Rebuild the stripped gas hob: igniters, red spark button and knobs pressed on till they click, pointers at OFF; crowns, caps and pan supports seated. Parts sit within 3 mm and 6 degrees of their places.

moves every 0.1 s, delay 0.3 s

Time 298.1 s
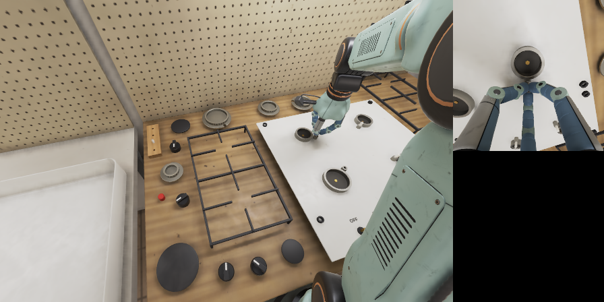C553 R577615357506600506567492574002t500493645i507504646m490505646e553515277 E483553

R500509500
R500511500
R500511500
R501506500t499508496i485494491
R501500500t500509495i486491491m515492491
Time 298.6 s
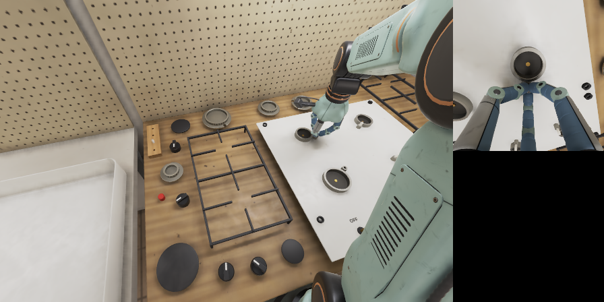C553 R577617357506600506567491574001t500493645i506505645m490505645e553515278 E483553

R501500500
hold
hold
R501500500t500505498i492496496m508496496
Rt500499500i499500500m501500500
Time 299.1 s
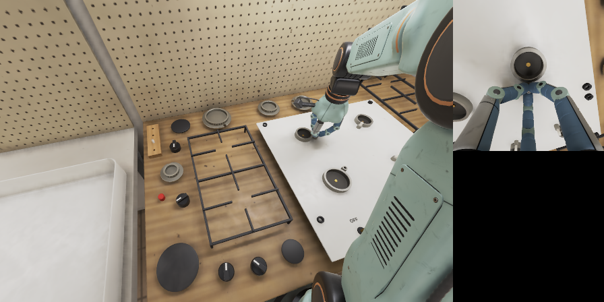C553 R577617357506600506567492574002t500493645i507504645m489505645e553515278 E483553

R500499500t500498500i502501500m498501500
R500499500t500496500i503502500m496502500
R500498500t500491500i508505500m493504500
R500496500t500490500i509505500m493505500
R495489500t500493501i507504501m497503501
R487483500500498501500
R471484500499496501500t500499501
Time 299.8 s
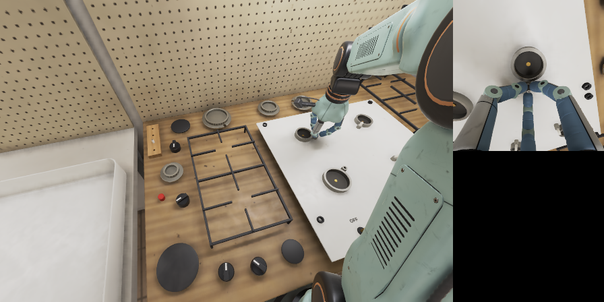C553 R577616357506600506567492574015t500486645i512507646m484508646e553515277 E483553

R457488500499494500500
R449493501499493500500t500499500
R447496500499493501500
R447499500499493501500
R447500500499492501500
